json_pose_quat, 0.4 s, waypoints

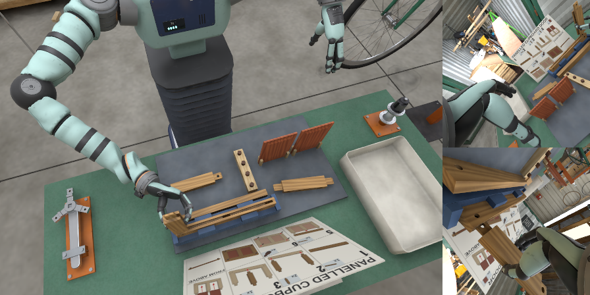R 655 -178 178, 100 -3 2, 3 100 -2, 31, tips 13 17 104, 17 61 105, 3 61 105. L 407 281 365, 0 0 -100, -100 0 0, 81, tips 13 10 103, 18 -89 104, 3 -90 105. Base. Camera 814 -98 832, -44 12 -89, 29 96 -2
{"right": {"position": [0.655, -0.178, 0.178], "rotation": [0.714, 0.002, 0.700, -0.018], "gripper": 0.031, "thumb": [0.013, 0.017, 0.104], "index": [0.017, 0.061, 0.105], "middle": [0.003, 0.061, 0.105]}, "left": {"position": [0.407, 0.281, 0.365], "rotation": [0.001, 0.708, -0.706, 0.001], "gripper": 0.081, "thumb": [0.013, 0.010, 0.103], "index": [0.018, -0.089, 0.104], "middle": [0.003, -0.090, 0.105]}, "base": [0.000, 0.000, 0.000]}

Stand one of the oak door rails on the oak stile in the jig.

{"right": {"position": [0.655, -0.178, 0.168], "gripper": 0.017, "thumb": [0.014, 0.037, 0.099], "index": [0.017, 0.048, 0.102], "middle": [0.004, 0.054, 0.103]}, "left": {"rotation": [0.001, 0.707, -0.707, 0.000]}, "base": [0.000, 0.001, 0.001]}
